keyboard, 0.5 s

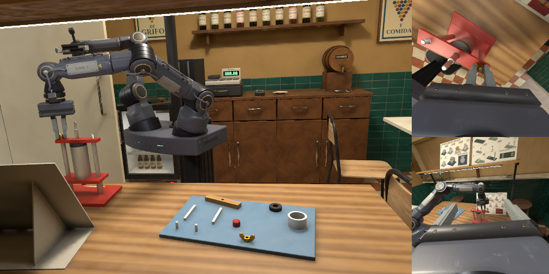R -622 -68 1494, 20 7 -98, -98 3 -20, 110. L -536 244 1090, 0 100 -1, -96 0 -28, 15. Base. Camera 491, -1 25 97, 100 5 0

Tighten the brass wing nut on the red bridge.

L> z35
